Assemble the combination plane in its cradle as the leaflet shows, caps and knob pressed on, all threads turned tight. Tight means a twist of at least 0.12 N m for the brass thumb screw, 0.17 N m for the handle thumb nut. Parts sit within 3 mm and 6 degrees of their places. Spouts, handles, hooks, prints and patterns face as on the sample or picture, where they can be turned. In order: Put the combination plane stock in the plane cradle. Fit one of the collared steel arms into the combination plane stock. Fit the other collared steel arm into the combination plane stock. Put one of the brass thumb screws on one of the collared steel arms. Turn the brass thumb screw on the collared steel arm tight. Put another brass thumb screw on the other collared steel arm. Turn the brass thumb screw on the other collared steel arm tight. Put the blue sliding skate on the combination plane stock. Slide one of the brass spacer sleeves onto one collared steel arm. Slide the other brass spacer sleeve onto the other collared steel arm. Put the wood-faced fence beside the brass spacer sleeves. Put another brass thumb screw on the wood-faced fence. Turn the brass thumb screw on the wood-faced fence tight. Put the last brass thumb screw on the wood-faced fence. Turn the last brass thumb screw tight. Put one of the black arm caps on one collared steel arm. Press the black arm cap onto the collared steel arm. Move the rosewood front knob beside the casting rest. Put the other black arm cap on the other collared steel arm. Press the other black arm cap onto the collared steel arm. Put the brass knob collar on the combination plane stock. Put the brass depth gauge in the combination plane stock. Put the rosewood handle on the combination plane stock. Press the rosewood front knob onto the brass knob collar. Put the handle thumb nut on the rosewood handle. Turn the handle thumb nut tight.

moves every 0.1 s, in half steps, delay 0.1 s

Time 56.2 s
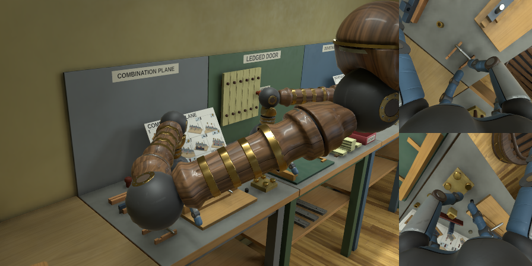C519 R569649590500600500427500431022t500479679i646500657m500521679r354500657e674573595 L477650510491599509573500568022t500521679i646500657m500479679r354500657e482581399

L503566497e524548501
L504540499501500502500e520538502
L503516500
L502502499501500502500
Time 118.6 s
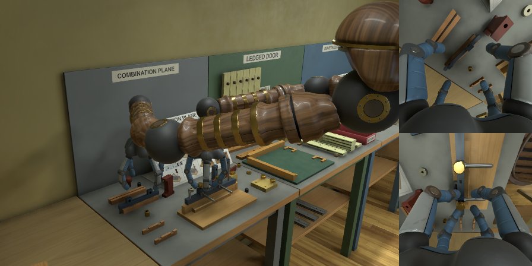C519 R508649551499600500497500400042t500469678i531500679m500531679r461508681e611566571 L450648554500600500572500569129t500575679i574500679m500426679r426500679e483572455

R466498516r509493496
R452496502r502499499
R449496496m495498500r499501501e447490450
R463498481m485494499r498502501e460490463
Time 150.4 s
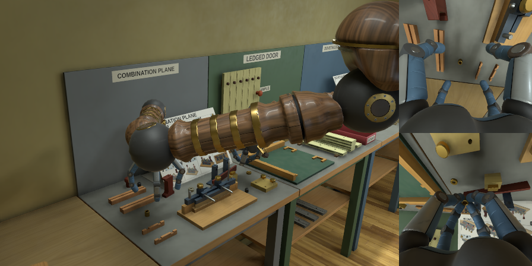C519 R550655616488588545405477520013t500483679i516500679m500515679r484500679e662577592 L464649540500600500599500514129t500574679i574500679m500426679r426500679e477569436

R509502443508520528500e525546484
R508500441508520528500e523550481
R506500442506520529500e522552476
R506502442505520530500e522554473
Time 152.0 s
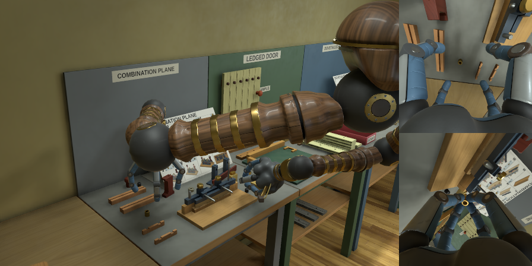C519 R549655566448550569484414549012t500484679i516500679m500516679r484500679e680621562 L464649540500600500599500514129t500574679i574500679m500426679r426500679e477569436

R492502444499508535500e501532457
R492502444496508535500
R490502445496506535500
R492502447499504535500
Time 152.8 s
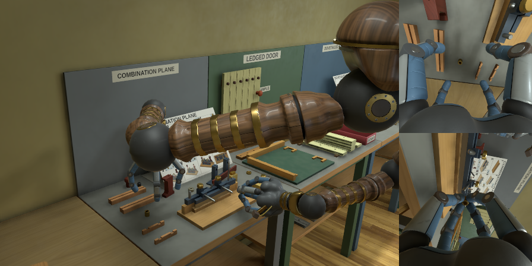C519 R543656543435522573534423554012t500484679i516500679m500516679r484500679e680635542 L464649540500600500599500514129t500574679i574500679m500426679r426500679e478568437

R487524506497498524500
R486516517498500513500
R487506516498500504500
R495500510
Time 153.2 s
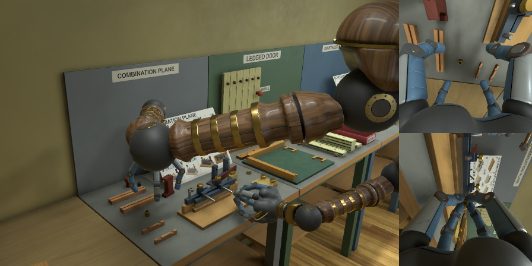C519 R539660544433514573545430556012t500484679i516500679m500516679r484500679e680637539 L464649540500600500599500514129t500574679i574500679m500426679r426500679e478569437

hold
R503496500
hold
hold
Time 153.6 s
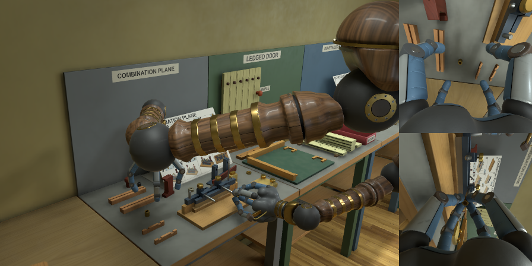C519 R539660545432514572545430556012t500484679i516500679m500516679r484500679e679637539 L464649540500600500599500514129t500574679i574500679m500426679r426500679e478568437

hold
Ri489500494m500486492
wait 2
R500500503 Lt500495500i494500500m500505500r506500500
R497500505 Lt500489500i489500500m500511500r511500500
R495500507 Lt500488500i488500500m500512500r512500500
R495498507 Lt500488500i488500500m500512500r512500500
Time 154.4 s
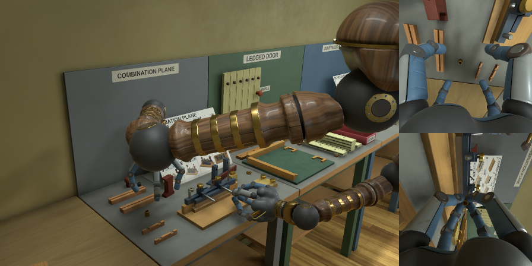C519 R538660546432514572545430556012t500484679i516500679m500516679r484500679e679637539 L464649540500600500599500514120t500569679i569500679m500430679r431500679e477569437

R497498505 Lt500488500i488500500m500512500r512500500
R498498504 Lt500488500i488500500m500512500r512500500
R500498503 Lt500488500i488500500m500513500r512500500
R500498503 Lt500488500i488500500m500513500r512500500
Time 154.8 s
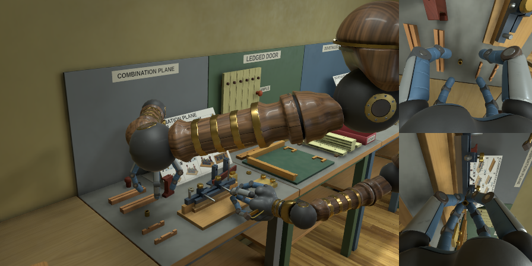C519 R537660547432514572545430556012t500484679i516500679m500516679r484500679e678637539 L464649540500600500599500514089t500553679i555500679m500445679r446500679e477568437

Lt500488500i488500500m500513500r512500500
Lt500487500i488500500m500513500r512500500
Lt500487500i487500500m500513500r513500500
Lt500487500i487500500m500513500r513500500
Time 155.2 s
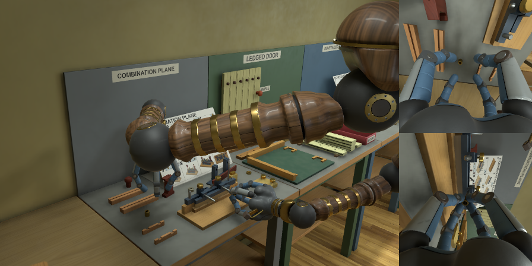C519 R536660548432514572545430556012t500484679i516500679m500516679r484500679e678637539 L464649540500600500599500514058t500538679i541500679m500460679r460500679e477568437

Lt500494500i487500500m500512500r513500500
Lt500494499i494500499m500507499r506500499
Lt500499499i497500499m500502499
R501498502 Lt500493497i492500496m500509495r508500496
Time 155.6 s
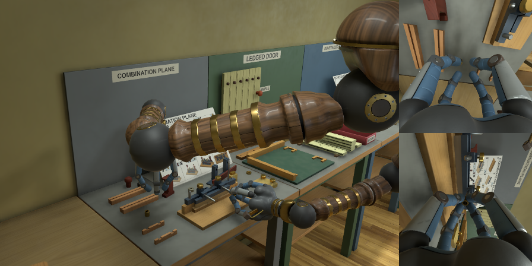C519 R536660548432514572545430556012t500484679i516500679m500516679r484500679e678637539 L464649540500600500599500514035t500527679i528500680m500473680r473500680e477568437

R495498507 Lt500498499i496500498m500504498r504500498
R489498515 Lt500492496i487500494m500514494r513500494
R483496523e484498506 Lt500487493i480500489m500520489r520500489
R478496527e480496507 Lt500484491i478500486m500523486r522500486
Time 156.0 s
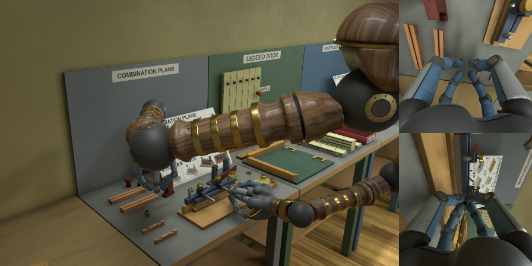C519 R535660549432514572545430556012t500484679i516500679m500516679r484500679e677637539 L464649540500600500599500514023t500522677i522500676m500480676r479500676e477568437

R477496525 Lt500491495i487500492m500513492r513500492
R481496521 Lt500511507i513499508m500486508r487499508
R489498515 Li514499508m501485508r486499508
R495498510
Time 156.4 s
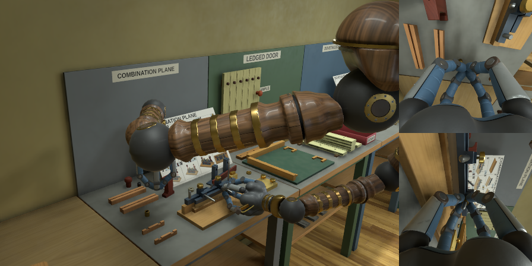C519 R529660555433514572545430556012t500484679i516500679m500516679r484500679e674636540 L464649540500600500599500514006t500514674i512501672m500489672r488501672e477569437

Rt499508496m501486492r512501494 Lt500503501m500494502
R501498502
hold
hold
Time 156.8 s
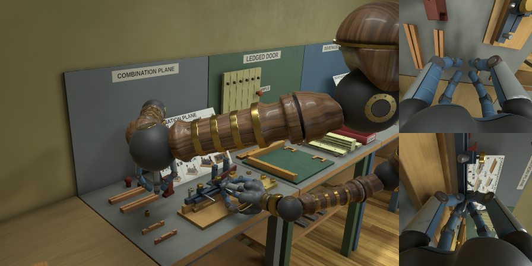C519 R528660557432514572545430556012t500484679i516500679m501516679r484501679e673636540 L464649540500600500599500514028t500523679i524500678m500476679r476500678e477569436

Rt499506497i492500496m500489495r509500496
Rt500502499i497500499m500496498r503500499
Rt500499500i501500500m500501500r499500500
Rt500499500
Rt500498499i502500499m500502499r498500499
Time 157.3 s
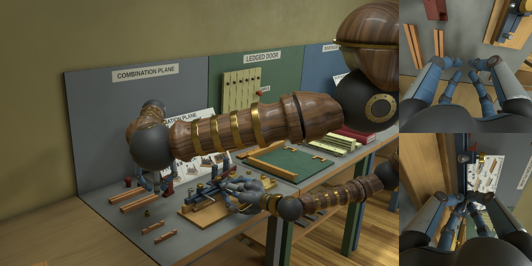C519 R528660557432514572545430556015t500482679i518500679m501517680r483501680e673636540 L464649540500600500599500514028t500523679i524500678m500476679r476500679e478569437

Rt500498499i502500499m500502499r498500499
Rt500495500i505500500m500506500r495500500
Rt500496500i504500500m500505500
Rt500498500
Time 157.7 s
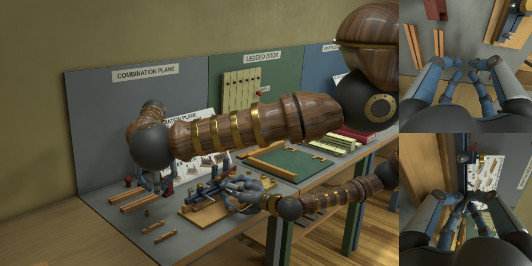C519 R528660557432514572545430556023t500478679i521500678m501520679r479501679e673636540 L464649540500600500599500514028t500523679i524500678m500476679r476500679e477569436

hold
hold
Rm499500500
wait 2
R514498488t500499500i501500500m500501500r499499499 L497494484
R528498474 L489490465
R537498460 L481486437e491494450
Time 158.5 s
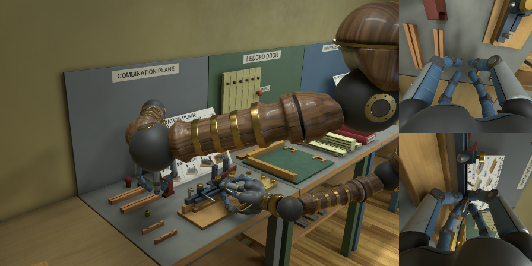C519 R529660556432514572545430556026t500477679i523500678m500523679r477500679e674636540 L463648539500600500599500514028t500523679i524500678m500476679r476500679e477569435

R542496454 L474482417e490490432
R539488462499502498500 L469480405e494494421
R528476474495502494500 L470480402e496492422
R512454487486500486500 L468480404e501490421
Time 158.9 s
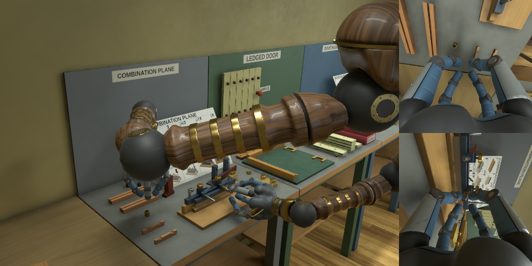C519 R537659547432515572544430556028t500476679i523500678m500524679r476500678e679637540 L457645522500600500599500514028t500523679i524500678m500476679r476500679e475567419

R498438494479500481500 L468478404e504488421
R476444494476502478500e461514470 L469480405
R460460487476500478500 L470482410
R456476482479500481500e438522437 L476484426
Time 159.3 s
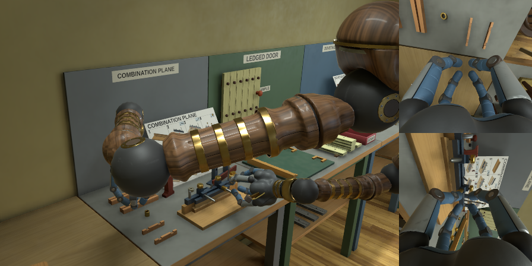C519 R536649545436534569535434566028t500476679i523500678m500524679r476500678e676638537 L450641501500600501599500514028t500523679i524500678m500476679r476500679e476564399

R461490486486500486500e443514449 L480486443
R466498487488500489500e441494492 L485488452
R465496490488500489500e432472537 L488488455
R457496487484498487500e416454561 L486488449
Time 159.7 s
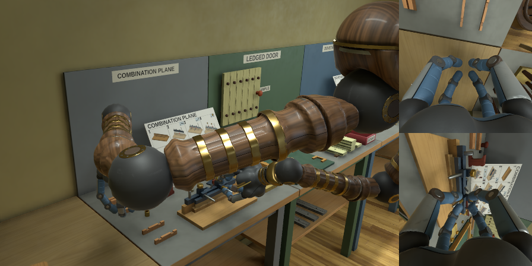C519 R527646541442551563527439574028t500476679i523500678m500524679r476500678e663640528 L444638486500600501599500514028t500523679i524500678m500476679r476500679e479563387

R449494483481498484500e403444562 L481486440
R442494481480500483500e399446539 L480486436
R435494476479500481500e396446517 L483488443
R432494476476500478500e396442507 L489490459
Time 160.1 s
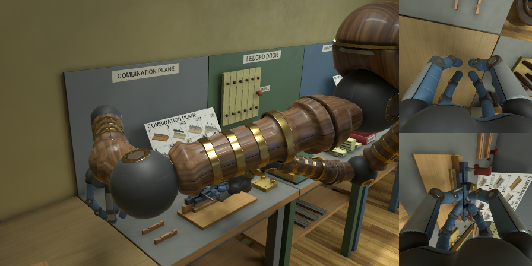C519 R515646538449565556520446582028t500476679i523500678m500524679r476500678e643629540 L440636474500600500599500514028t500523679i524500678m500476679r476500679e482561378

R445494481480498483500e416450503 L496492480
R464494489485498489500 L500496494
R486496496
hold
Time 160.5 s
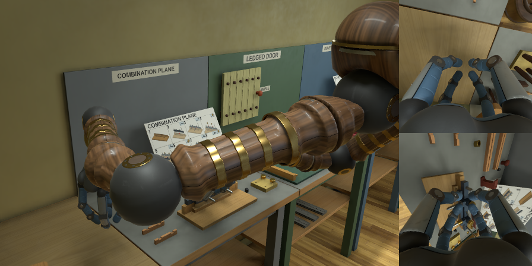C519 R504646533458578546514455588028t500476679i523500678m500524679r476500678e625619540 L438635468500600500599500514028t500523679i524500678m500476679r476500679e483560374

hold
hold
hold
hold
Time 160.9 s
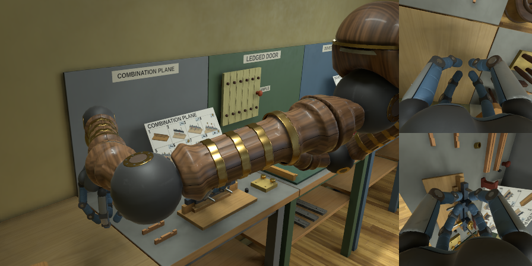C519 R502646533458579545513457589028t500476679i523500678m500524679r476500678e625619540 L438635468500600500599500514028t500523679i524500678m500476679r476500679e483560374

hold
hold
L504496499
hold
L504496499
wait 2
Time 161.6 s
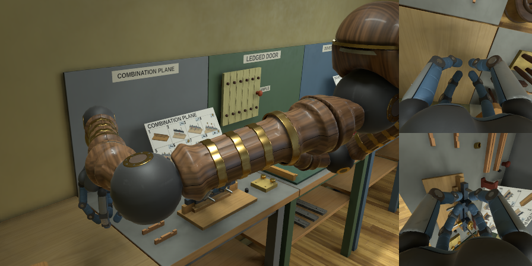C519 R502646533458579545513457589028t500476679i523500678m500524679r476500678e625619540 L438635468500600500599500514028t500523679i524500678m500476679r476500679e483560374

hold
L504496499
R506498498 L506496498 B502500500
R508498494 L508498494 B503500500
R508500494 L508498494 B504501500
R509500492 L509498492 B506501500
R512498490 L512498490 B507501500
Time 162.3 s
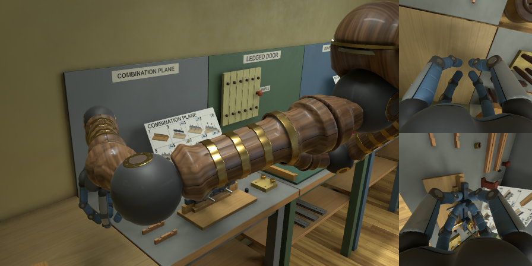C519 R503646533458579545513457589028t500476679i523500678m500524679r476500678e624619541 L438635468500600500599500514028t500523679i524500678m500476679r476500679e483560373

R514498488 L514498488 B508501500
R517498486 L517496486 B509501500
R518498484 L517498483 B510501500
R518500484 L517498483 B511501500
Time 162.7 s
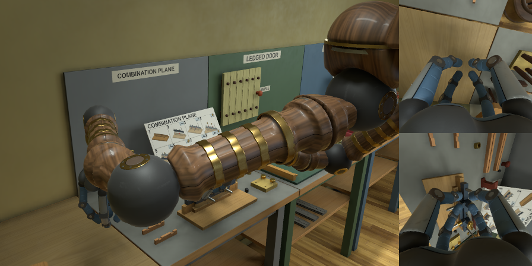C519 R502646533458579545513457589028t500476679i523500678m500524679r476500678e623621542 L438635468500600500599500514028t500523679i524500678m500476679r476500679e482561373

R517500483 L520498483 B512501500
R519498482e500502497 L521498482e507496486 B513502500
R522498479e502502499 L520498480 B514502500
R522498479 L520498478 B514502500
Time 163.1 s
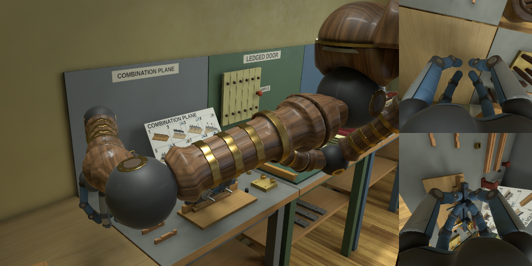C519 R502646533458579545513457589028t500476679i523500678m500524679r476500678e621623545 L439635468500600500599500514028t500523679i524500678m500476679r476500679e481561372

R522500476 L523498478 B515502500
R525498476 L525496476 B515502500
R525498476 L525498476 B516502500
R525498476 L525498476 B516502500
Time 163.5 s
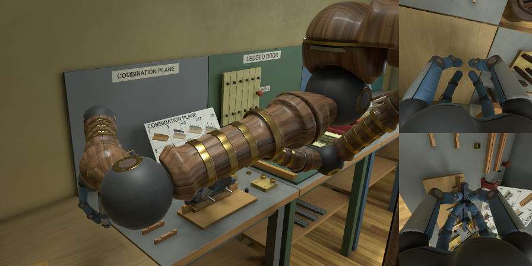C519 R502646533458579545513457589028t500476679i523500678m500524679r476500678e619625548 L438635468500600500599500514028t500523679i524500678m500476679r476500679e480561372

R525498476 L525498476 B516502500
R525500476e503504495 L525498476 B516501500
R526500475 L526498475 B517501500
R525498476 L526498475e513494481 B517502500
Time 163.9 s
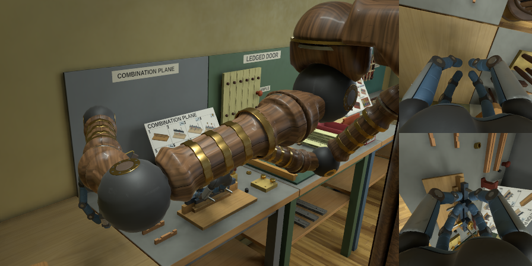C519 R502646533458579545513457589028t500476679i523500678m500524679r476500678e616627551 L438635468500600500599500514028t500523679i524500678m500476679r476500679e479562372

R525498476 L525498476 B516502499
R522498476 L522498476 B515502499
R523498478 L523496478 B515502500
R523498478 L523496478 B515502501
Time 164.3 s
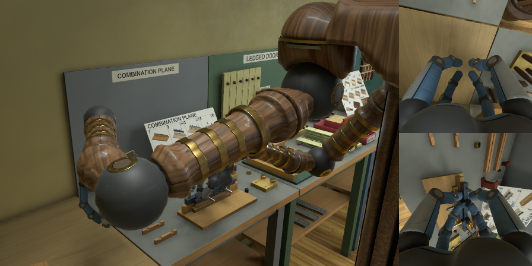C519 R503646533458579545514457589028t500476679i523500678m500524679r476500678e613629554 L438635469500600500599500513028t500523679i524500678m500476679r476500679e478561372

R522500479e500502494 L522498479 B515502500
R520500480 L522498479 B514502500
R520498483 L521498482 B513501500
R519498482 L520498483 B512501500
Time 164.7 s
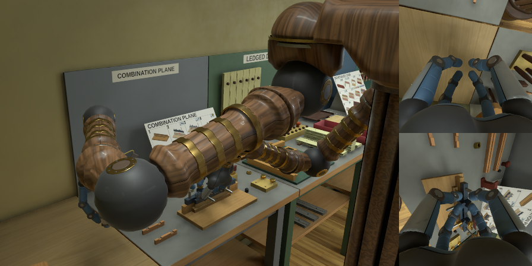C519 R502646533458579545513457589028t500476679i523500678m500524679r476500678e610631557 L438635468500600500599500514028t500523679i524500678m500476679r476500679e478562372

R519498482 L518498484 B511501500
R518500484 L515498484 B510501500
R515500487 L514498486 B509501500
R514498488 L514498488 B508501500
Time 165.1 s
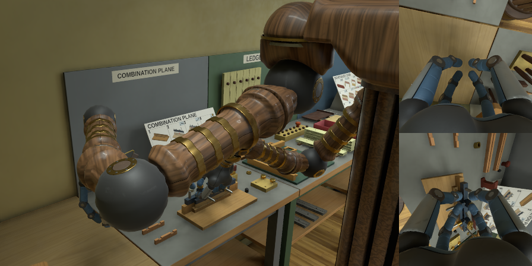C519 R502646533458579545513457589028t500476679i523500678m500524679r476500678e608632559 L438635469500600500599500514028t500523679i524500678m500476679r476500679e478562372

R512498490 L512498490 B507501500
R509498492 L511498491 B505501500
R508498494 L508498494 B504501500
R506498495e494496502 L506498495 B503500500
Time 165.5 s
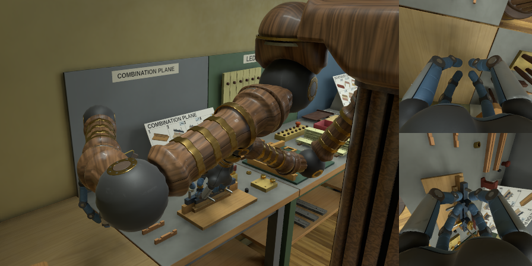C519 R502646533458579545513457589028t500476679i523500678m500524679r476500678e607633560 L438635469500600500599500514028t500523679i524500678m500476679r476500679e478562372

R505500496e494494505
L504496499
R504498499 L504496499
hold
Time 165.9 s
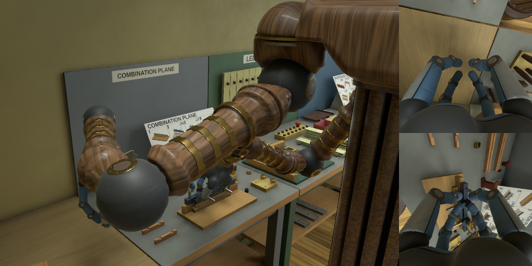C519 R502646533458579545514457589028t500476679i523500678m500524679r476500678e606633561 L438635469500600500599500514028t500523679i524500678m500476679r476500679e478562372

hold
hold
R488498495496500495500
R471498488491500492500
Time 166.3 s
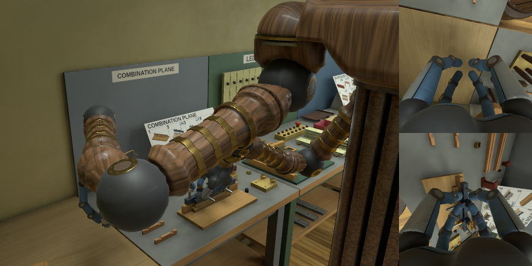C519 R502646533459580544513457589028t500476679i523500678m500524679r476500678e606633561 L438635469500600500599500514028t500523679i524500678m500476679r476500679e478562372

R447498484486500486500
R426498484478500480500e410450496
R412496489473500478500e402436496
R408494497472498476500e407432495
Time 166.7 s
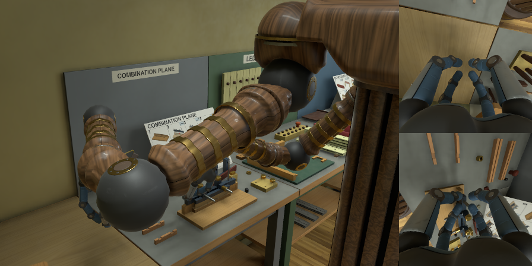C519 R489647529470589534509467594028t500476679i523500678m500524679r476500678e592626560 L438635468500600500599500514028t500523679i524500678m500476679r476500679e478562372

R407494508472498476500e411428494
R408496518471500478500e415424493
R420500523473500481500e424424491
R431506524477500483500
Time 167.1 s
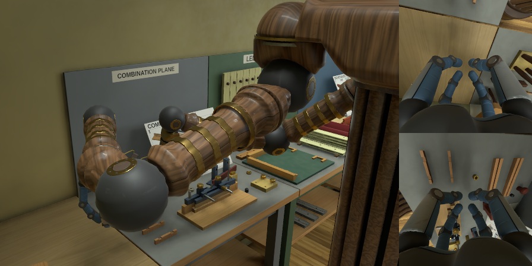C519 R468647531489598514505486599028t500476679i523500678m500524679r476500678e572610558 L438635469500600500599500514028t500523679i524500678m500476679r476500679e478562372

R444516524479500484500
R457526523480500486500
R465534524481500487500
R476534521484500490500
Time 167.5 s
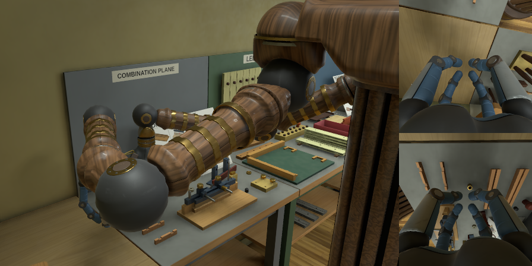C519 R457652535503600499504501600028t500476679i523500678m500524679r476500678e559595554 L438635468500600500599500514028t500523679i524500678m500476679r476500679e478562372

R485530516489500493500
R495520512495500497500
R500506506
hold
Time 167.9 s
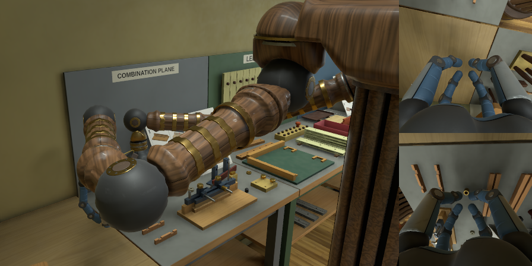C519 R453658537509599491504509600028t500476679i523500678m500524679r476500678e552586550 L438635468500600500599500514028t500523679i524500678m500476679r476500679e478562372

hold
hold
R506510500
R506522498500498500500
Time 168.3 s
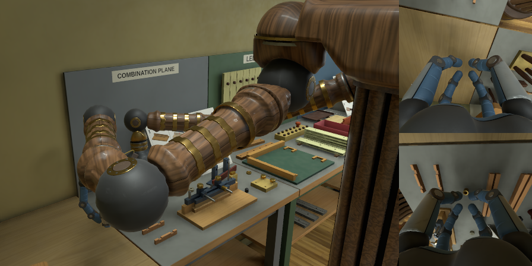C519 R453658538508599491504508600028t500476679i523500678m500524679r476500678e552586550 L438635468500600500599500514028t500523679i524500678m500476679r476500679e478562372

R507532496
R506538495
R507540496
R504532499
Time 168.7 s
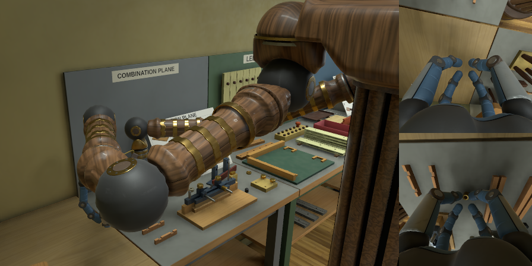C519 R454666537509599491503508600028t500476679i523500678m500524679r476500678e552587548 L438635468500600500599500514028t500523679i524500678m500476679r476500679e478562372

R503524500
R506518500
hold
R504500499
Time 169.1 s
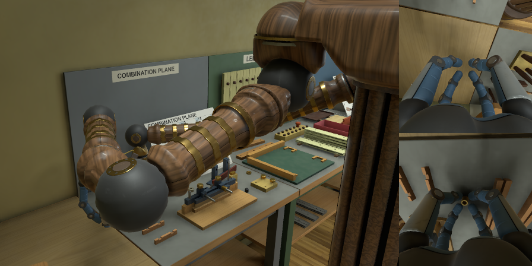C519 R454672537509599491503508600028t500476679i523500678m500524679r476500678e552587546 L438635468500600500599500514028t500523679i524500678m500476679r476500679e478562372

hold
hold
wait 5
R507498499t500504500i496500500m500495500r504500500
R509500498
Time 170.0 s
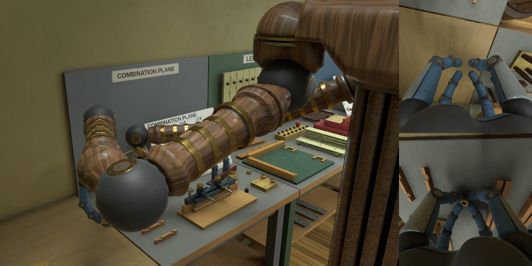C519 R454672537508599491503508600028t500476679i523500678m500524679r476500678e552587546 L438635468500600500599500514028t500523679i524500678m500476679r476500679e478562372

Rt500504500i496500500m500495500r504500500
Rt500505500i496500500m500495500r504500500
R503496500498500501500i496500500m500495500r504500500
Rt500505500i495500500m500495500r504500500
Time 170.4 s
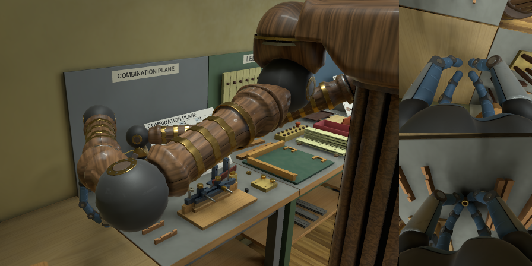C519 R454672537508599491503508600017t500481679i519500679m500518679r481500679e553588546 L438635468500600500599500514028t500523679i524500678m500476679r476500679e478562372

Rt500499500i495500500m500499499r505500500
R504498499t500503498i497500498m500495497r503500498
Rt500506496i493500495m500491494r507500495
R504496499t500509495i489500493m500487493r511500493
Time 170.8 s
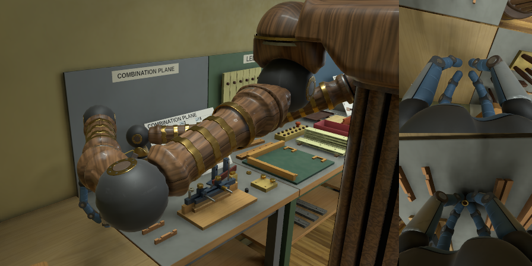C519 R454672537508599491503509600015t500482679i517500680m500517679r483500680e553588546 L438635468500600500599500514028t500523679i524500678m500476679r476500679e478562372

R506486498501500502500
R509474495505500503500
R513464491511500509500
R518460484514500514500e533542527
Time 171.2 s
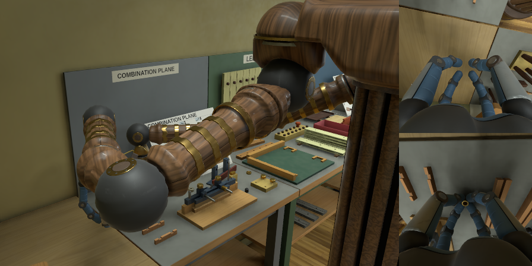C519 R454670536507599492503508600013t500484678i516500678m500516679r484500678e554591548 L438635468500600500599500514028t500523679i524500678m500476679r476500679e478562372

R524460482517500517500
R530458480521500519500
R537460479524500522500
R549470477525500523500
